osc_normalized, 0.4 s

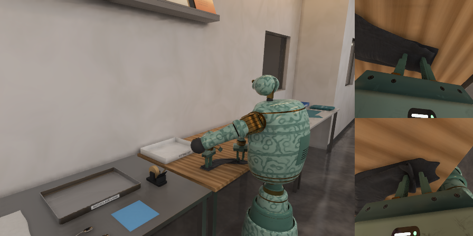R 298 -102 22, 1 0 -100, -82 -58 -1, 27. L 415 138 20, -1 0 -100, -5 100 0, 35. Base. Camera -474 1359 706, 68 -70 -22, -71 -70 -1

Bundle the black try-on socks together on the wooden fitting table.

[-0.028, -0.017, -0.003, 0.002, -0.002, -0.005, 0.28, 0.000, 0.033, -0.008, 0.000, 0.000, 0.000, 0.28, 0.000, 0.000, 0.000]
